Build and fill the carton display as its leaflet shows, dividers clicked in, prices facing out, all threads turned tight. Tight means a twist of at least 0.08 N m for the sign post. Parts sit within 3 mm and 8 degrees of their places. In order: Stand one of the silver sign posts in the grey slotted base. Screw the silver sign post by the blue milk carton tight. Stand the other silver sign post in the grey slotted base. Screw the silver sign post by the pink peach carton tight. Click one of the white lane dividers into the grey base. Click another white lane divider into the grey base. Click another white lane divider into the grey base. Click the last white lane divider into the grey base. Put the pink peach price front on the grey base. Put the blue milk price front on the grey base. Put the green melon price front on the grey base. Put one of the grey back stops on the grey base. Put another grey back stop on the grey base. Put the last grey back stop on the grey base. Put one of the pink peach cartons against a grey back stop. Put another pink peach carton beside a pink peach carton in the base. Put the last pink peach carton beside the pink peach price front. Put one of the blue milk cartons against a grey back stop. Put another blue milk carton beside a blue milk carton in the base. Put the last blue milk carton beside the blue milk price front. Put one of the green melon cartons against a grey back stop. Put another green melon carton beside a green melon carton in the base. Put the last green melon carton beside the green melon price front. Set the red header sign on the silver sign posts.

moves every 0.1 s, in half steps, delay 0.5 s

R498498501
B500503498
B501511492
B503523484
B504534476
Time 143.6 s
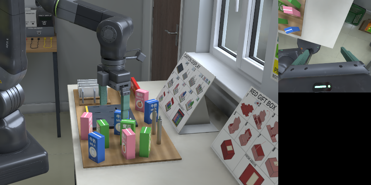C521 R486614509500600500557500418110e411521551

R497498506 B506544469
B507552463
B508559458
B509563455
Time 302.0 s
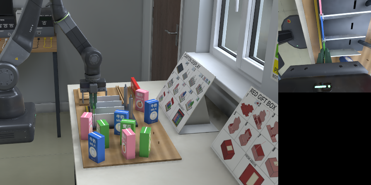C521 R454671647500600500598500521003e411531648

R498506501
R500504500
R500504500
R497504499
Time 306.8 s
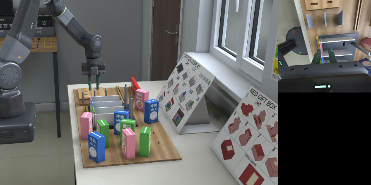C521 R449664695501600500598499521025e400533669

R499498498
hold
R499502498500500500491
R501516497
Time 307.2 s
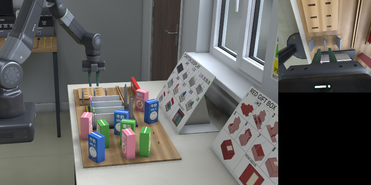C521 R447669713501600500598500521025e401537678

R501530497
R501536497
R501532497
R498518497
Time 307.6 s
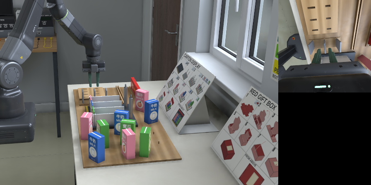C521 R447669713500600500598499521025e401538679

R498504497
hold
hold
hold
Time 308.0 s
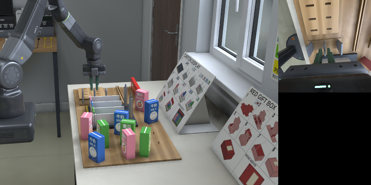C521 R448675713500600500598500521016e404541682

hold
R499500498500498500484
hold
hold
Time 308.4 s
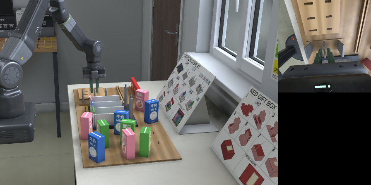C521 R448677713500600500598500521016e404542683

hold
hold
hold
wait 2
R499480498
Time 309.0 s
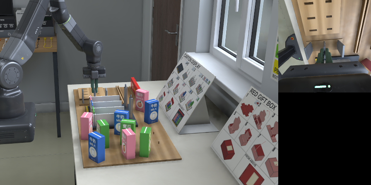C521 R448677713500600500598500522005e404542683

R500462496
R504440486
R513428474
R531428448500502500500
R546440422
R557460401
R566478392
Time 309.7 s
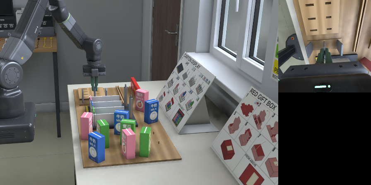C521 R448672712500600500598500522005e402538679

R567490387
R569496386
R569500386
R568504388
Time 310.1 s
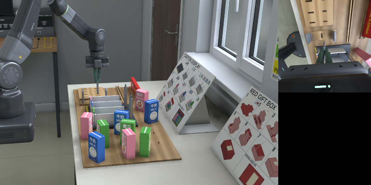C521 R454659702500600500598500521005e400532669

R561510397
R554518408
R535532439
R517546472
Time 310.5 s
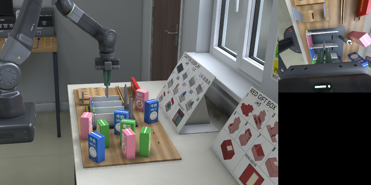C521 R468656679500600501598500521005e407531658

R505556493
R501554497
R499532498
R497510499
